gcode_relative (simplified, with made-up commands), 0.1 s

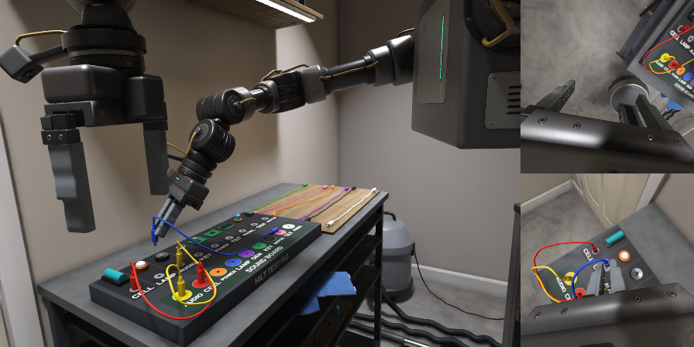R 646 111 136, 46 37 -80, 74 -66 13, 11. L 490 401 284, 0 0 -100, 0 -100 0, 110. Base. Camera 276 676 364, 26 -95 -19, -97 -25 -5

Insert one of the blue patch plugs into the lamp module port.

T1 G91 G1 X-0.4 Y1.8 Z-11.7 A0.9 B1.3 C-3.5 S0.2
